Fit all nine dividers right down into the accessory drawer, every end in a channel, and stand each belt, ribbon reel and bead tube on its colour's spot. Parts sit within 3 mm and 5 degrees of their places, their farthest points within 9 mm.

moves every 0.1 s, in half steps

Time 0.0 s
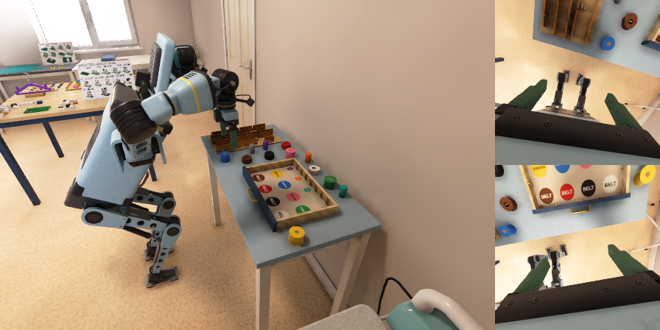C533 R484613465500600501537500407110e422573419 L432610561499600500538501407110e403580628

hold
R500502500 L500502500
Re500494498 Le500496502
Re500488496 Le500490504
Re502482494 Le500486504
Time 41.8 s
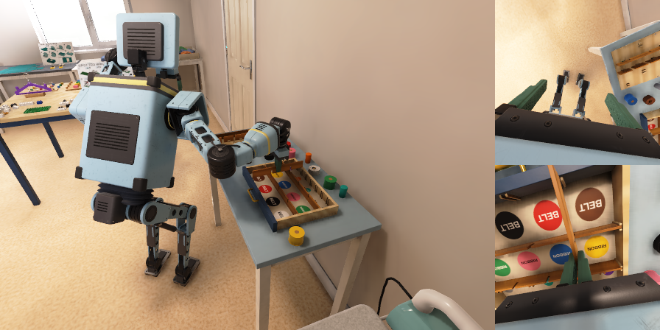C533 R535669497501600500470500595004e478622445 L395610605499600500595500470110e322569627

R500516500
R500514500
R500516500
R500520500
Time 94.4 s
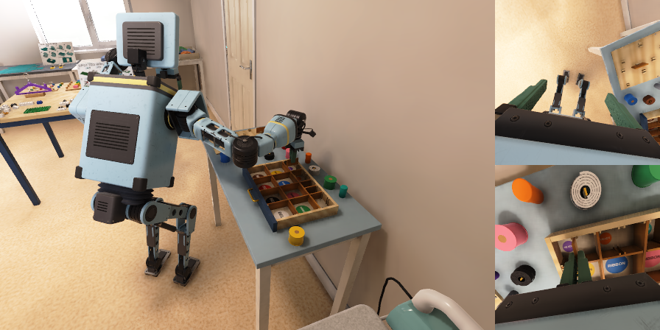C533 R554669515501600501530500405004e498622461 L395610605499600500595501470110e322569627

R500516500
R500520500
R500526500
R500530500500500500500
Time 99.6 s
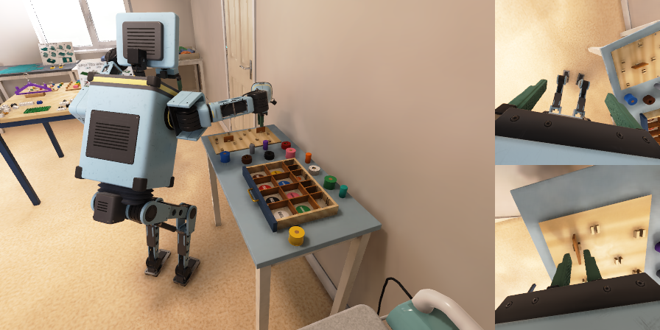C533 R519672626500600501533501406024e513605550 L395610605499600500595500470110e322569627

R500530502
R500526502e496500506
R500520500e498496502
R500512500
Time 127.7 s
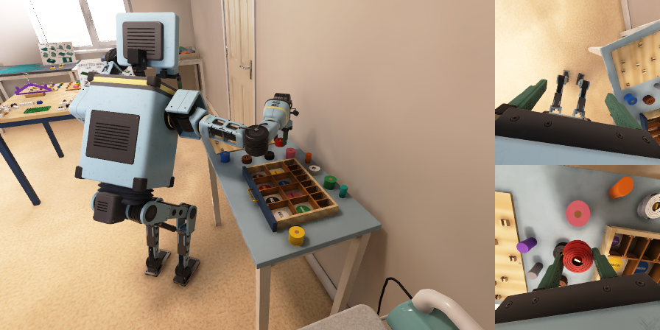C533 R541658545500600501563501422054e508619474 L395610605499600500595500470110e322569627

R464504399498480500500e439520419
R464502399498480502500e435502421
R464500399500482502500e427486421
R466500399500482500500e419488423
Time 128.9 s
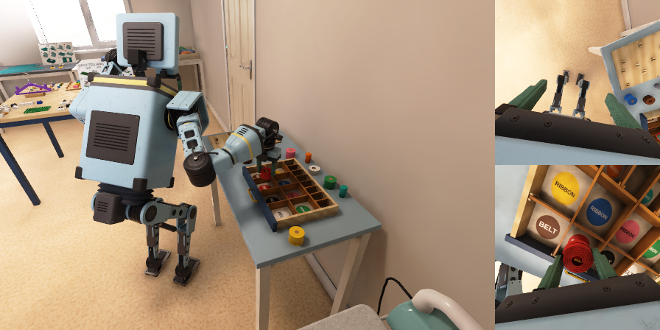C533 R520664482501600501588500453054e458626437 L395610605499600500595500470110e322569627

R498522492
R500508500
hold
R500500502
hold
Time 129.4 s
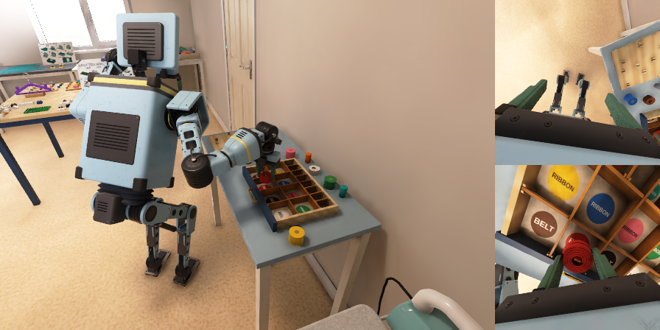C533 R520667481501600500589499454054e457626437 L395610605499600500595501470110e322569627

hold
R500512500
R500524500502500502500
R500536500
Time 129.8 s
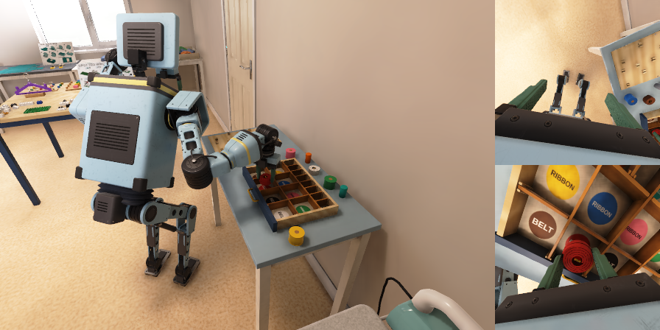C533 R520670481500600501589501454054e457627437 L395610605499600500595500470110e322569627

R500542500
R500540500
R500532500
R500522500
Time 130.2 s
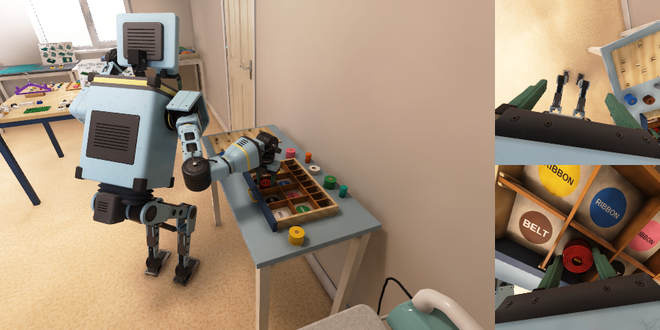C533 R520678481500600501589501454054e456630438 L395610605499600500595500470110e322569627

R500514500500500500510
R500506500500500500509
hold
hold
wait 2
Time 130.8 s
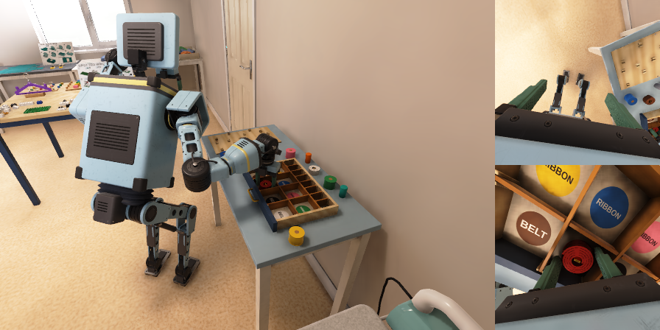C533 R520679481500600501589501454063e456631438 L395610605499600500595501470110e322569627

R498484500
R498462500
R500436502
R498418510
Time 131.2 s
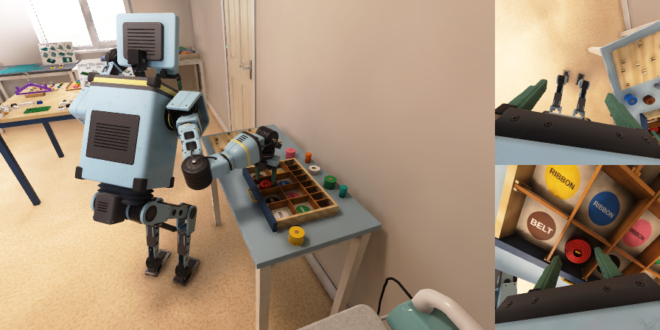C533 R520669481500600501589500454063e456628437 L395610605499600500595501470110e322569627

R493420538e528450498
R487436568e544440503 Le502498500
R483452590498500500500
R482464602
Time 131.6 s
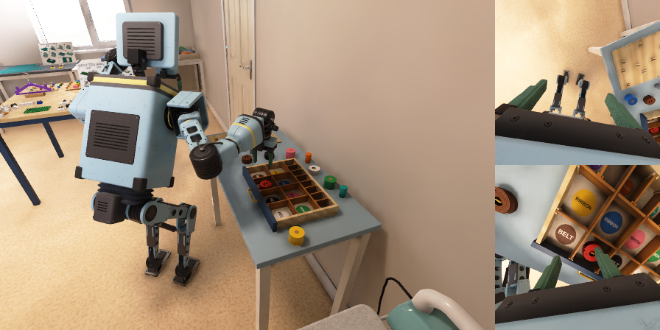C533 R516656497500600500589500454063e465618438 L395610605499600500595501470110e322569627

R480472606
R476478606
R474478606
R474478606502502500500e591494565
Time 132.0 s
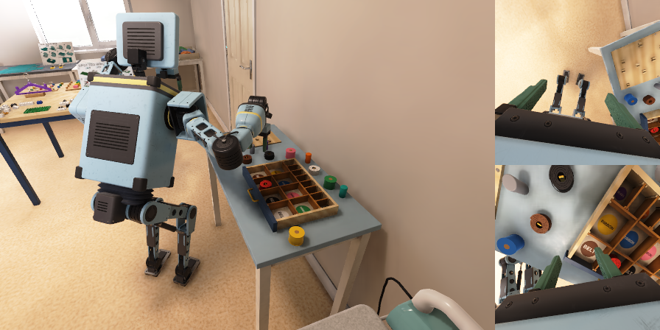C533 R511651520499600500589501454063e483615447 L395610605499600500595501470110e322569627

R474478606
R472478604
R470476605
R468476607
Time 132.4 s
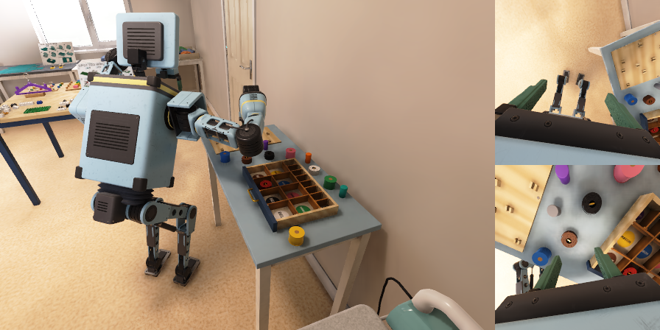C533 R505647540499600500589501454063e503612465 L395610605499600500595501470110e322569627

R468478605
R468478603
R466478601
R465480593
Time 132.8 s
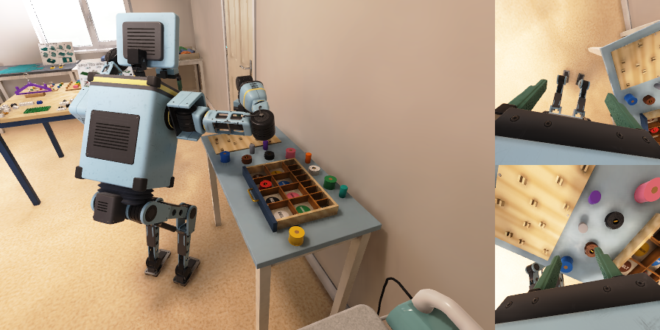C533 R497642563499600500588501453063e516609490 L395610605499600500595501470110e322569627

R473486570
R483490546502500498500
R492494522
hold
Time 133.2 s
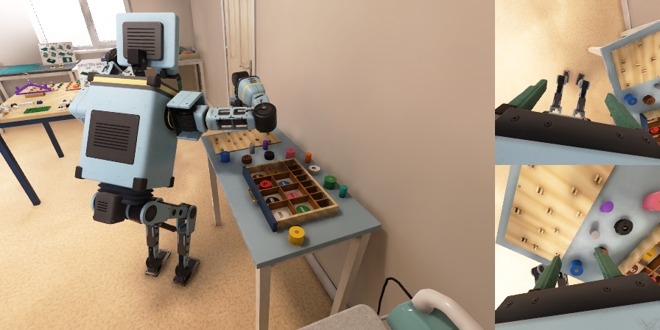C533 R493640574499600500588501453063e519606504 L395610605499600500595501470110e322569627

hold
hold
hold
B499499498
B498496492
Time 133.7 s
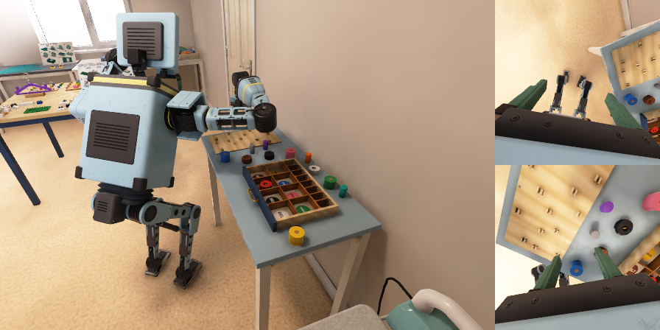C533 R493640573499600501588501453063e519606503 L395610605499600500595500470110e323569627

B496492484
B494488475
B491484467
B489479459
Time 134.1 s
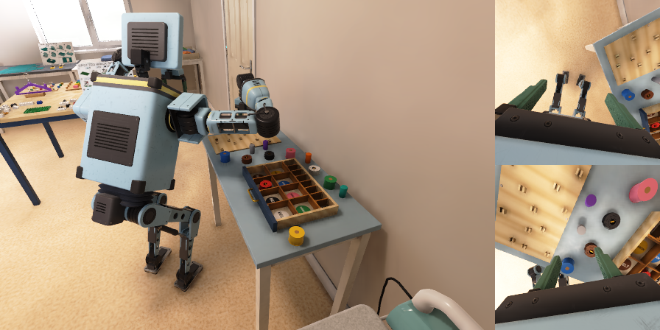C533 R500640561499600501585501447063e522606489 L405610599499600500593500463110e334569626

B487476453
B485473446
B483471440
B482469435
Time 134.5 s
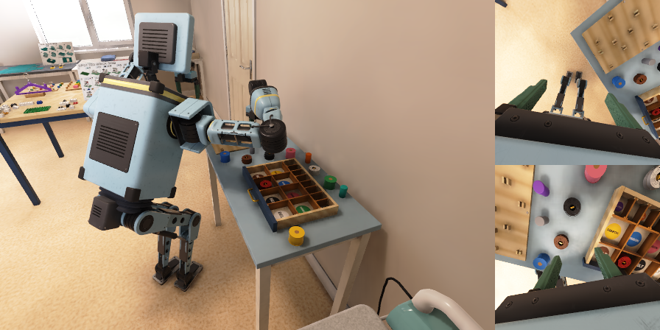C533 R514640530500600501576501434063e524606455 L426610583499600500586501449110e360569621

B481466431
B480465428
B479464426
B478463424
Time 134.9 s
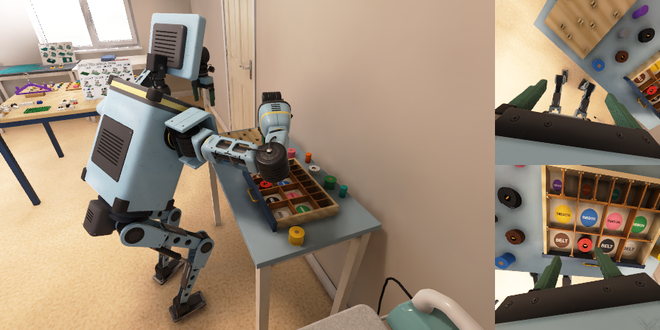C533 R525640486500600501560501420063e518606411 L450610556499600500573501432110e394569608

B478463425
B479464425
B480465427
B480466429
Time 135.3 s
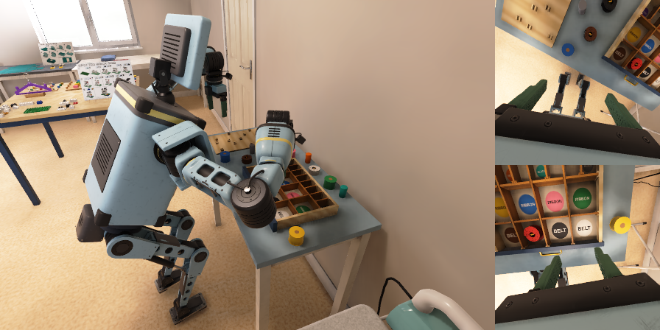C533 R525640438500600501540501408063e502606366 L468610523499600500556501417110e426569586

B481467433
B483470438
B484472444
B486475450
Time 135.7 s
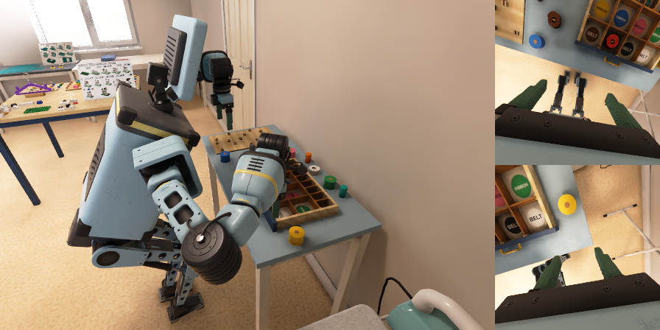C533 R517640398500600501522501402063e481606332 L478610493499600500539501408110e447569562

B489479457
B491482464
B493486472
B495490480
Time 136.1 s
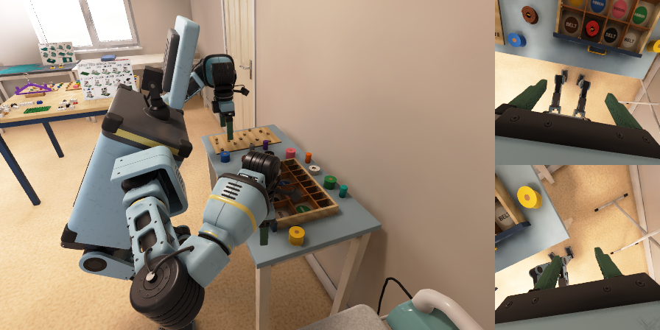C533 R509640375500600501511501401063e466606314 L481610474499600501529501404110e458569547

B497495488
R500500502
hold
hold
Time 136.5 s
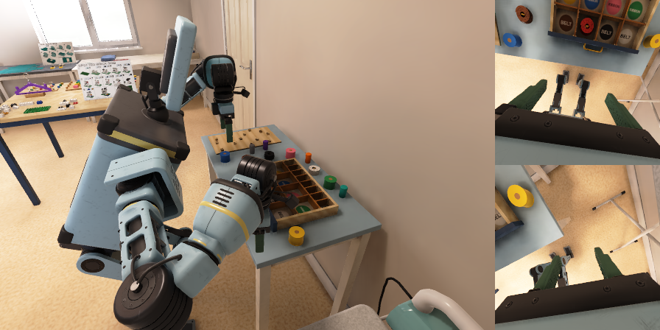C533 R507640372500600501509501400063e463606311 L481610471499600500527501404110e460569544

hold
hold
L498508512500500500460
L494520530
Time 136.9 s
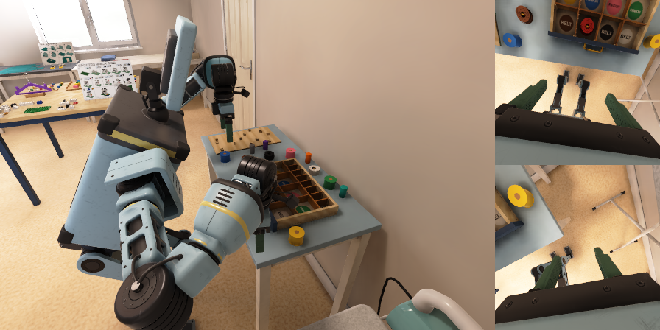C533 R507640372500600501509501400063e463606312 L481611472499600500527501404109e460570545

L493536554
L489548570500498500500
L487556582
L485558586
